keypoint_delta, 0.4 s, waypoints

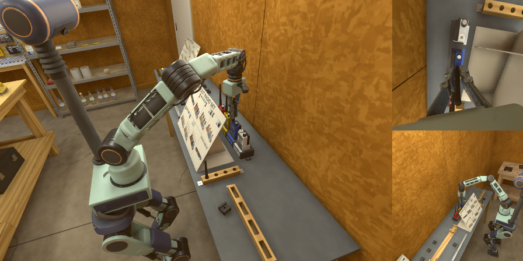R 135 570 854, -1 100 0, -77 -1 -64, 13. Base. Camera 1590, -5 61 79, 100 9 0

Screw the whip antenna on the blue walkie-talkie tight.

R500501500495500479506500526 B500500500
